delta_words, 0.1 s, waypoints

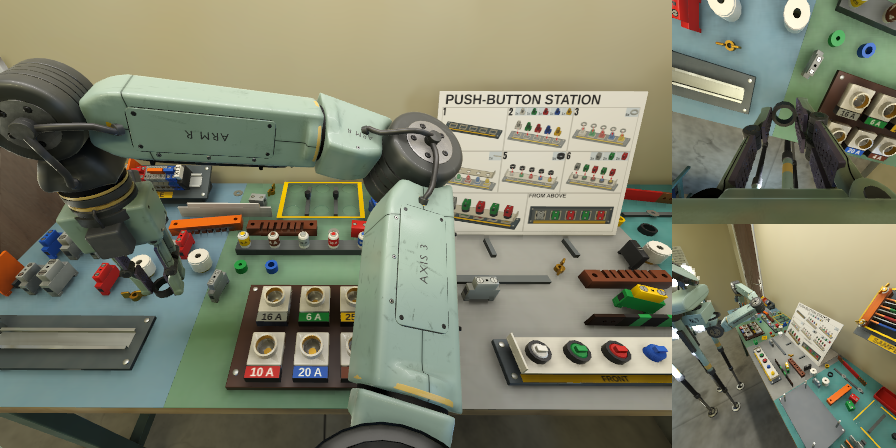R -253 352 256, 0 100 -1, 96 0 29, 30. Base. Camera 484, 0 69 73, 100 0 0

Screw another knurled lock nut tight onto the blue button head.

R down 1 tipaway 0 close 9 B508475500
